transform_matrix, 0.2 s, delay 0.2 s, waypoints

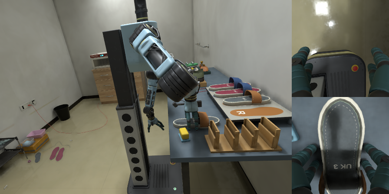R 259 -172 817, 0 0 -100, 4 100 0, 89, tips 18 -53 131, 19 52 131, -19 52 131, -19 -53 131. L 14 275 496, 16 24 -96, 99 -7 14, 112, tips 19 66 131, 19 -66 131, -19 -66 131, -19 66 131. Base. Camera 149 -912 1281, -14 92 -37, 99 10 -14
right matrix: -0.999 0.036 0.003 0.259 0.036 0.999 0.002 -0.172 -0.003 0.002 -1.000 0.817; gripper: 0.089; thumb: 0.018 -0.053 0.131; index: 0.019 0.052 0.131; middle: -0.019 0.052 0.131; ring: -0.019 -0.053 0.131
left matrix: 0.035 0.987 0.158 0.014 0.967 -0.073 0.243 0.275 0.251 0.145 -0.957 0.496; gripper: 0.112; thumb: 0.019 0.066 0.131; index: 0.019 -0.066 0.131; middle: -0.019 -0.066 0.131; ring: -0.019 0.066 0.131
base: 0.000 0.000 0.000

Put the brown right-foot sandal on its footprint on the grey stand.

right matrix: -0.999 0.036 0.003 0.260 0.036 0.999 0.002 -0.171 -0.003 0.002 -1.000 0.817; gripper: 0.083; thumb: 0.018 -0.048 0.131; index: 0.019 0.047 0.131; middle: -0.019 0.047 0.131; ring: -0.019 -0.048 0.131
left matrix: 0.035 0.987 0.156 0.014 0.970 -0.071 0.232 0.275 0.240 0.143 -0.960 0.497
